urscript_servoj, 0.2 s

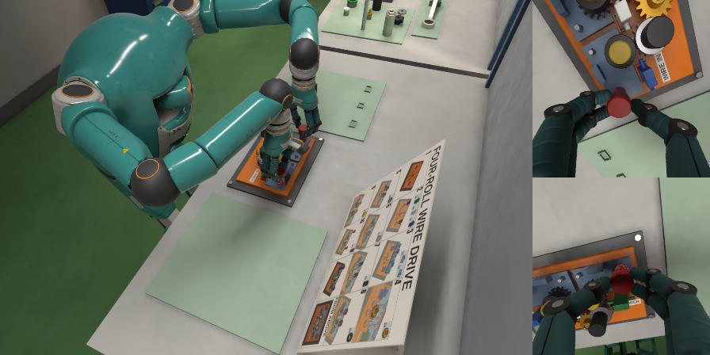R joints 102 49 -64 96 91 -97 170, 504 -85 74, 0 1 -100, -18 -98 -1, 22, tips 0 -21 145, 12 18 146, -12 18 147. L joints 104 50 -67 97 -87 96 -139, 501 91 71, 0 1 -100, -87 49 0, 21, tips 0 19 146, 12 -20 146, -12 -20 147. Torso joints 422. Base. Camera 768 -661 786, -31 57 -76, 91 41 -6
servoj([1.7879, 0.8525, -1.1098, 1.6817, 1.5916, -1.6982, 2.9746]) # right
rq_move(211) # right
set_thumb([0.000, -0.021, 0.145]) # right
set_index([0.012, 0.018, 0.146]) # right
set_middle([-0.012, 0.018, 0.147]) # right
servoj([1.8139, 0.8747, -1.1614, 1.6952, -1.5267, 1.6700, -2.4305]) # left
rq_move(212) # left
set_thumb([0.000, 0.019, 0.146]) # left
set_index([0.012, -0.020, 0.146]) # left
set_middle([-0.012, -0.020, 0.147]) # left
set_torso([0.422])
set_base([0.000, 0.000, 0.0000])

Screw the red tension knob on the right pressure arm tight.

servoj([1.7840, 0.8501, -1.1036, 1.6800, 1.5893, -1.7030, 2.7644]) # right
rq_move(205) # right
set_thumb([0.000, -0.023, 0.145]) # right
set_index([0.012, 0.020, 0.146]) # right
set_middle([-0.012, 0.020, 0.147]) # right
servoj([1.8120, 0.8693, -1.1634, 1.6847, -1.5214, 1.6698, -2.2265]) # left
rq_move(206) # left
set_thumb([0.000, 0.021, 0.146]) # left
set_index([0.012, -0.022, 0.146]) # left
set_middle([-0.012, -0.022, 0.147]) # left
